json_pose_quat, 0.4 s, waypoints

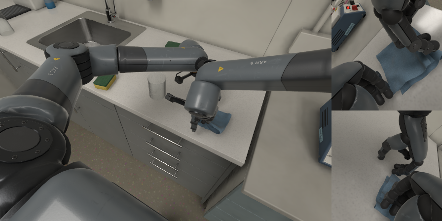R 470 110 42, -14 1 -99, 99 -7 -14, 36, tips 17 20 123, 26 73 125, 6 73 124, -13 41 67. L 611 141 22, 17 14 -97, -6 99 13, 36, tips 16 -21 123, 26 -73 125, 6 -73 125, -13 -41 66. Camera 115 38 555, 54 31 -79, 50 -87 0
{"right": {"position": [0.470, 0.110, 0.042], "rotation": [0.050, -0.731, -0.679, 0.047], "gripper": 0.036, "thumb": [0.017, 0.020, 0.123], "index": [0.026, 0.073, 0.125], "middle": [0.006, 0.073, 0.124], "ring": [-0.013, 0.041, 0.067]}, "left": {"position": [0.611, 0.141, 0.022], "rotation": [0.088, -0.024, 0.993, 0.069], "gripper": 0.036, "thumb": [0.016, -0.021, 0.123], "index": [0.026, -0.073, 0.125], "middle": [0.006, -0.073, 0.125], "ring": [-0.013, -0.041, 0.066]}}

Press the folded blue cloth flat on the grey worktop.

{"right": {"position": [0.472, 0.111, 0.026], "gripper": 0.037, "thumb": [0.017, 0.020, 0.124], "index": [0.026, 0.073, 0.124]}, "left": {"position": [0.611, 0.141, 0.020], "rotation": [0.088, -0.024, 0.993, 0.070], "thumb": [0.017, -0.021, 0.123], "index": [0.026, -0.075, 0.126], "ring": [-0.013, -0.040, 0.066]}}
